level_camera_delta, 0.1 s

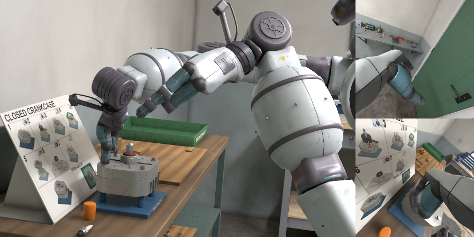R -168 397 1494, 0 100 -1, -1 1 100, 0, tips 25 45 133, 27 69 136, 9 56 79. L -35 149 996, -78 61 13, 14 -4 99, 68, tips 21 2 153, 21 -118 155, 9 -54 93. Base. Camera 1380, 1 17 99, 100 -7 0

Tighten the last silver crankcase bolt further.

R502502501500502499500t501514493i503484491m500499501 L501499501500500500499t500499500i500500500m500500500 B500500500
